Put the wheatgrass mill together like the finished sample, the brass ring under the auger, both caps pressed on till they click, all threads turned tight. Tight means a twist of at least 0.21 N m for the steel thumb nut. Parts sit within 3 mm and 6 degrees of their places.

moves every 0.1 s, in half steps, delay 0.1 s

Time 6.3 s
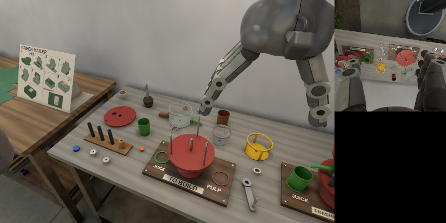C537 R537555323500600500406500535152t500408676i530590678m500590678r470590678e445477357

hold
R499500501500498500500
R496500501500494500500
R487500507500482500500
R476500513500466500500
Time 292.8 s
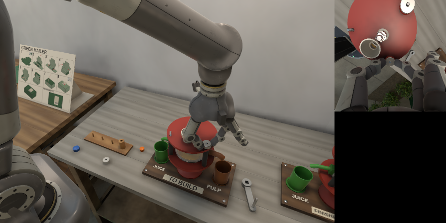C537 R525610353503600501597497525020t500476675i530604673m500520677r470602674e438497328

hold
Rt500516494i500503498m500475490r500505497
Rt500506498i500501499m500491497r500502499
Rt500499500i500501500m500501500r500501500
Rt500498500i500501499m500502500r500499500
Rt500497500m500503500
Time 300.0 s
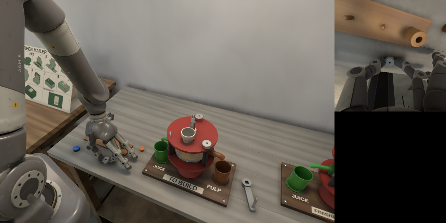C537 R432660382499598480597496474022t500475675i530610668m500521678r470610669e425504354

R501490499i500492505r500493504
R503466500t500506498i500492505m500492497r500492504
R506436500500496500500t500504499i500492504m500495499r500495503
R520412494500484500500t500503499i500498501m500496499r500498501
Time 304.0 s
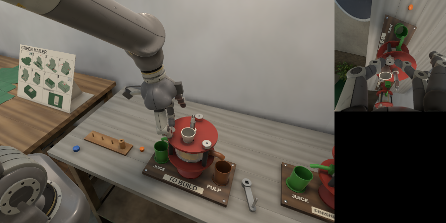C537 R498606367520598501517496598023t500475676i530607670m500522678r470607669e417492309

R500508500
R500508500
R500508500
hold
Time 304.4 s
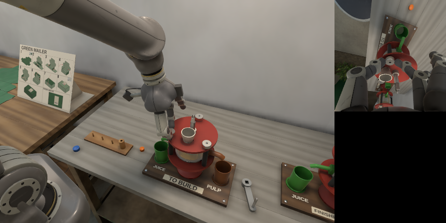C537 R498608367520598501517496598023t500475676i530607670m500522678r470607669e418492310

Rt500504499
Rt500505499i500498501m500493498r500499501
Rt500504499m500495498
Rt500502499i500500501m500497499
Rt500500499i500501499m500499500r500500499
Rt500499500m500501500r500501499
Rt500497500m500503500
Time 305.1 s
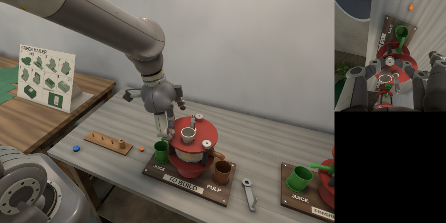C537 R497608367520598501517496598025t500474676i530606670m500522678r470606670e418492310

Rt500497500m500503500
hold
Rt500499500i500507496m500502500r500506496
Ri500509494r500510494
R501502499499500510500i500510493r500510493
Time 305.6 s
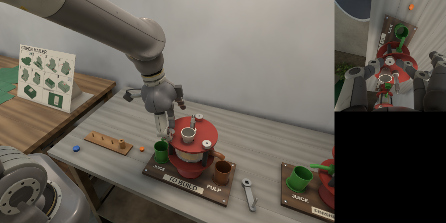C537 R498608367520598501517496598030t500472676i530608669m500525678r470608669e418492310

R506506500497502531500i500509494r500509493
R496506504499502538500t500501500i500510493m500497499r500509493
R469504509500500523500t500504499i500504497m500493498r500504497
R460500494t500501500i500503497m500498500r500504497
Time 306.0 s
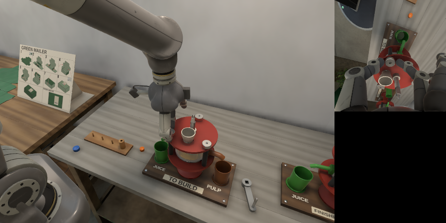C537 R497610367501600499519500598029t500472676i530623658m500525678r470623658e423493318

R486498472t500503499i500499500m500495499r500499501
R524500465t500500501i500502498m500500501r500501499
R547502473t500501501m500502501r500501499
R562500489
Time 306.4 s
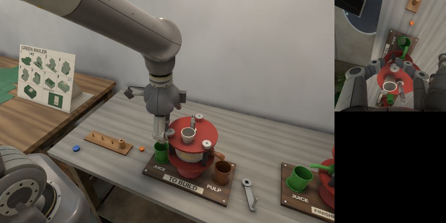C537 R493609363500600500518500598030t500474675i530623658m500527679r470623658e422493315

R561502507m500487497
R535502530m500485496
R500500548m500495499
R475500543m500499500
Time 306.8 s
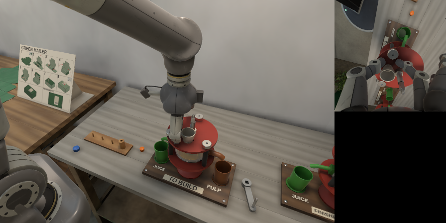C537 R504609365500600500518500598025t500474676i530624657m500523678r470625657e428494323

R455500526m500502501
R438500511t500505498
R439500496t500511497
R467500473t500512497
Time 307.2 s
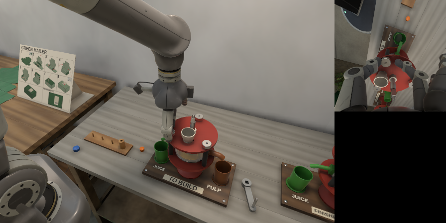C537 R496609370500600499518501598034t500466678i530624657m500523678r470625657e425493321

R500500455t500505499
R524500456t500501500
R545500472t500499501
R561500490t500499500m500494498
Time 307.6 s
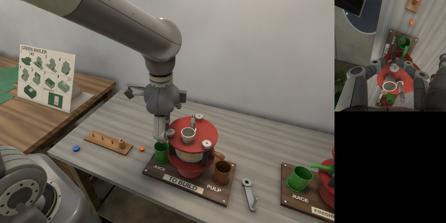C537 R493609363500600500518500598030t500476676i530624657m500529680r470625657e422493315

R559504508t500499500m500486497
R533502530m500485496
R500500548m500495499
R475498543m500501500
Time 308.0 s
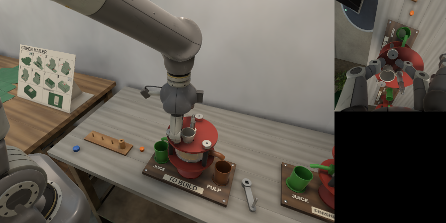C537 R504609365500600500518500598025t500475676i530624657m500523678r470625657e428494323

R455500526
R438502511t500505499
R438500497t500511498
R466500475t500513497
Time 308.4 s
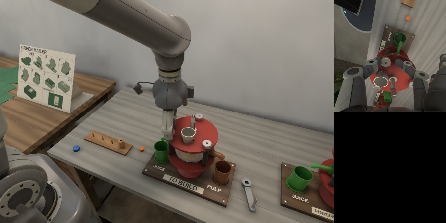C537 R496609370500600499518501598034t500465678i530624657m500523678r470625657e425493321

R500500452t500506499
R525500455t500501500
R544500473t500498500
R561500490m500493499
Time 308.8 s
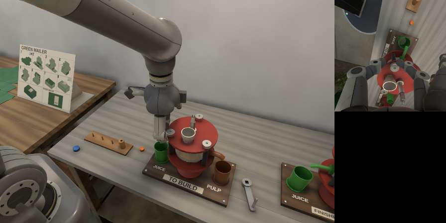C537 R494609363500600500518500598034t500476676i530624657m500533679r470625657e423493316

R558504507m500486498
R533502530m500485497
R500500548m500495499
R476500544m500501500
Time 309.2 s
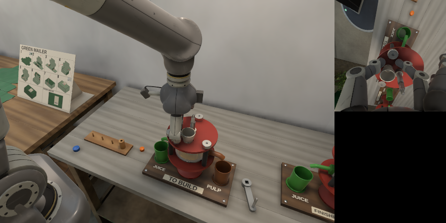C537 R504609365500600500518500598025t500474676i530624657m500523678r470625657e428494323

R455500526
R438500511t500505499
R438498497t500511498
R466500475t500513498
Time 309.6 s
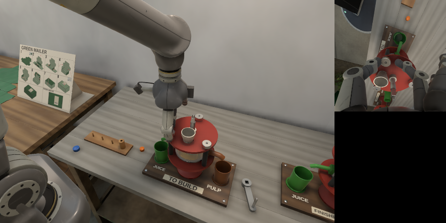C537 R496609370500600499518501598034t500465677i530624657m500523678r470625657e425493321

R500500452t500506499
R525500455t500501500
R544500473t500499500
R561502490t500498500m500493499
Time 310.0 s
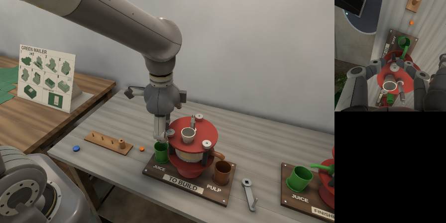C537 R494609363500600500518500598031t500476676i530624657m500530679r470625657e422493315

R558504507m500486497
R533502530t500499500m500485497
R500498548m500495499e507506533
R476500544m500501500
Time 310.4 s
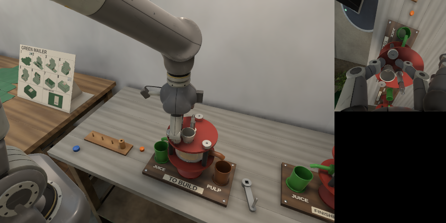C537 R504609365500600500518500598025t500474676i530624657m500522678r470625657e428494323

R455500528
R438502511t500505499
R438500495t500512498
R465500473t500513497
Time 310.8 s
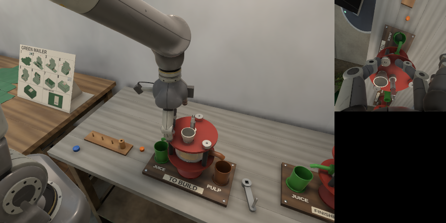C537 R496609370500600499518501598035t500465678i530624657m500523678r470625657e425493321

R498500453t500506499
R527498456t500501500
R545500474t500499500
R561502490t500498500
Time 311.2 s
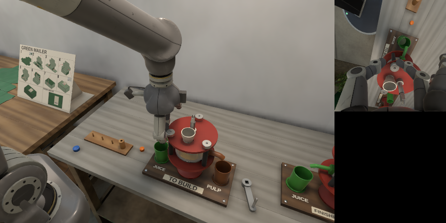C537 R493609363500600500518500598030t500476676i530624657m500529679r470625657e422493315

R558502507m500486497
R533500530m500485497
R502500547m500495499
R476500544m500500501
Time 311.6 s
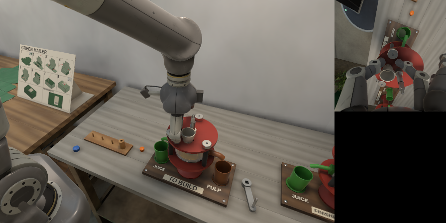C537 R504609367500600500518500598024t500474676i530624657m500521677r470625657e428494325

R455500526m500502501
R438502511t500505499
R438500497t500511498m500501500
R466500475t500513498m500501500
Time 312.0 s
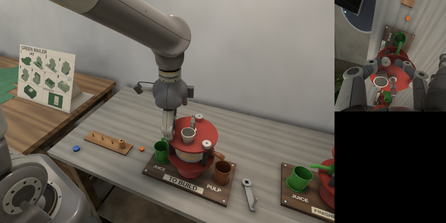C537 R496609370500600499518501598034t500465677i530624657m500522678r470625657e425493321

R500500452t500506499
R525500455t500501500
R544500473
R561500490t500498500
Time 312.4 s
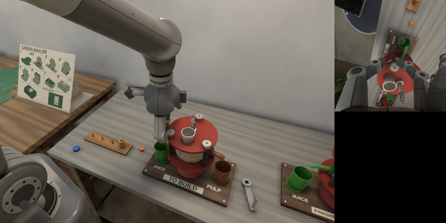C537 R493609363500600500518500598030t500476676i530624657m500529679r470625657e422493315

R558502507m500486497
R533502530t500499500m500485497
R502500547m500495499
R476500544m500501500
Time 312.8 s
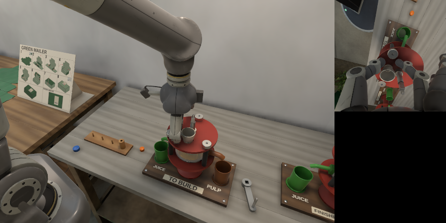C537 R504609365500600500518500598025t500474676i530624657m500523678r470625657e427494324

R453500527
R438500511t500505499
R439500496t500511498
R466500475t500513497
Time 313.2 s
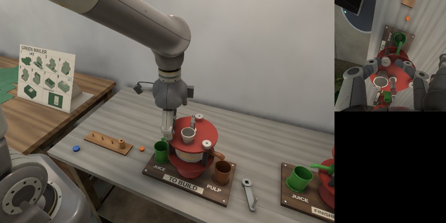C537 R496609370500600499518501598035t500465678i530624657m500523678r470625657e425493321

R498500453t500506498
R513500456t500501499
Rt500499500
R507500490t500498501
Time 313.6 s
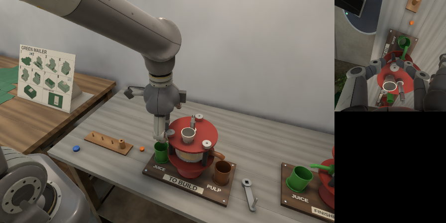C537 R493609363500600500518500598029t500476675i530624657m500528679r470625657e421493314

Rm500493499
Rm500491499
R520502494m500489498
R545502489m500488498
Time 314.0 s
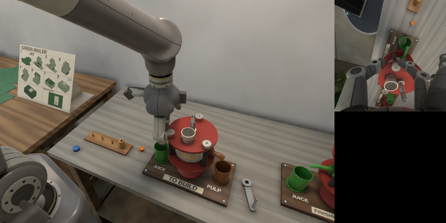C537 R493609363500600500517500598033t500474676i530624657m500530679r470625657e422493315

R561502493m500485497
R557504508m500480495
R530502530m500480495
R500500545m500494498
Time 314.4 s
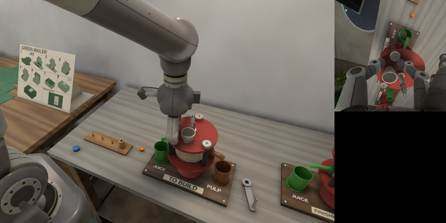C537 R503609363500600500518500598025t500474676i530624657m500522678r470625657e426494322

R477500542m500505501
R456500527m500508502
R439500513t500505499
R439500496t500511497
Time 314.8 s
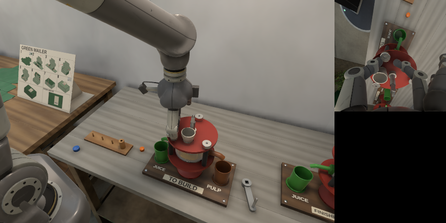C537 R501609369500600499518501598032t500465678i530624657m500520677r470625657e426494323

R467500473t500513497
R498500453t500506498
R524500456t500501500
R544500473
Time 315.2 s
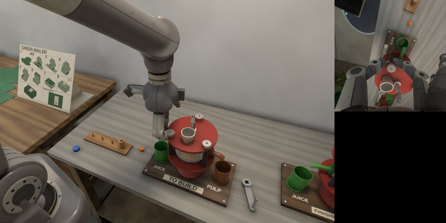C537 R493609365501600500518500598024t500476675i530624657m500523678r470625657e422493315

R561502490t500498501
R561504507m500486497
R533502530m500485497
R499500547m500495499
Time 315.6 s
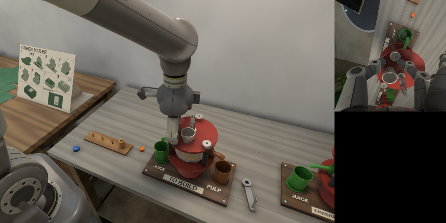C537 R503609363500600500518500598028t500475676i530624657m500526679r470625657e426494322

R475500543m500501500
R456498527
R439500513t500505499
R439500496t500511497
